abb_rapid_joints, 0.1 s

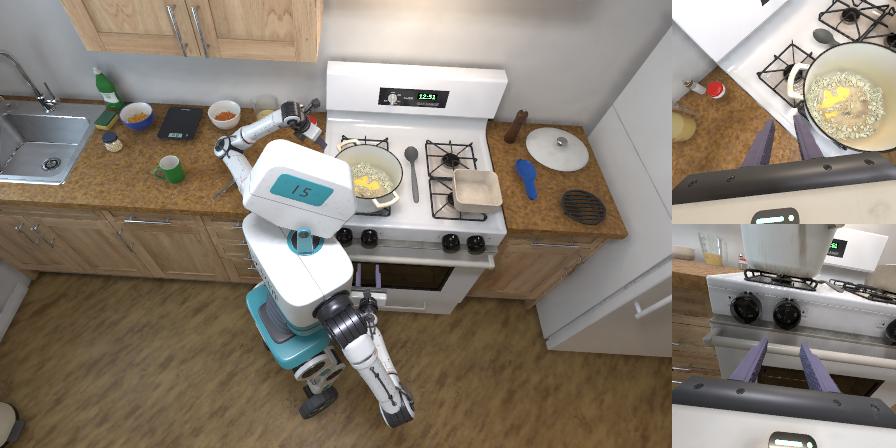R joints 9 48 -72 119 -60 -17 -93, 338 12 839, 57 78 -26, 81 -59 0, 60. L joints -7 80 46 128 -98 106 43, 381 448 1131, 48 13 -87, 26 -97 0, 36. Torso joints 391. Base. Camera -175 -506 2216, 31 46 -83, 84 -53 2
T_ROB_R: MoveAbsJ [9.3,47.9,-72.1,119.3,-60.2,-16.9,-92.6], vmax, fine, tool0;
T_ROB_R: g_MoveTo 59.7;
T_ROB_L: MoveAbsJ [-7.0,79.7,45.6,128.1,-97.8,106.1,42.7], vmax, fine, tool0;
T_ROB_L: g_MoveTo 35.6;
Set_torso [391.2];
Set_base [0.0,0.0,0.0];

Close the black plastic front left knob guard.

Stop;
